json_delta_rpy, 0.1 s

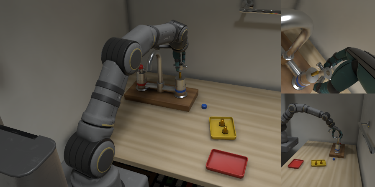R 646 -33 182, 0 0 -100, 99 15 0, 45, tips 13 10 104, 18 61 105, 3 75 106. Base. Camera -385 -404 763, 74 40 -54, 43 -90 -8

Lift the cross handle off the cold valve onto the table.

{"arm": {"position": {"x": -17.7, "y": -8.5, "z": -13.4}, "grip": 0.38}}
